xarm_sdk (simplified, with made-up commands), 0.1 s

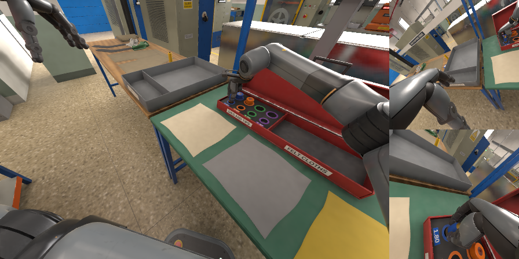R 724 -18 68, -1 0 -100, 98 20 -1, 16, tips 16 30 124, 25 60 124, 6 64 126, -14 43 56. L 412 445 322, 0 0 -100, -100 0 0, 96, tips 17 13 122, 29 -106 123, 6 -107 125, -18 -107 121. Base. Head 14 46. Camera 129 20 416, 68 17 -72, 25 -97 0
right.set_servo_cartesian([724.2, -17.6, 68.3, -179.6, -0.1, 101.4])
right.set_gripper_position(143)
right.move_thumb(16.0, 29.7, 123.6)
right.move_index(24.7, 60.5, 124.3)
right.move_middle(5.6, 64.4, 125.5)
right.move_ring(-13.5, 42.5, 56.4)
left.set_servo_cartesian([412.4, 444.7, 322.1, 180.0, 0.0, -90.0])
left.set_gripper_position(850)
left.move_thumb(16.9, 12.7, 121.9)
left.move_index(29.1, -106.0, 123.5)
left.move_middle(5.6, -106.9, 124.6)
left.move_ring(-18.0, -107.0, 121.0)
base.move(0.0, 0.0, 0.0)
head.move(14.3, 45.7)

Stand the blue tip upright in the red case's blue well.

right.set_servo_cartesian([724.4, -17.5, 64.1, -179.7, -0.1, 101.4])
right.set_gripper_position(13)
right.move_thumb(17.7, 50.7, 116.7)
right.move_index(23.8, 51.8, 121.4)
right.move_middle(5.6, 51.2, 120.4)
right.move_ring(-13.4, 42.3, 56.2)
left.set_servo_cartesian([412.1, 444.7, 322.2, 180.0, 0.0, -90.0])
